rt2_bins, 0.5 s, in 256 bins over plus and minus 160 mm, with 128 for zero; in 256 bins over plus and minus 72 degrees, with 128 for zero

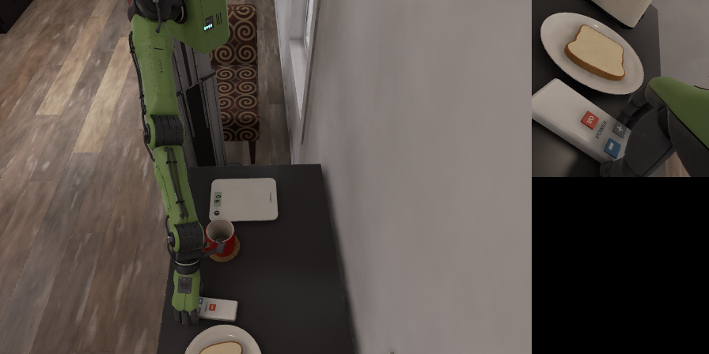R 602 -546 16, -1 -1 -100, 63 -78 0, 46, tips 16 14 124, 21 75 125, 4 75 125, -13 74 122. Camera 953 -653 975, -42 46 -78, 73 68 0

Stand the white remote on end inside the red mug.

0 129 130 156 122 129 133 174 129 133 125 128 124 127 128 125 128 128 126 128
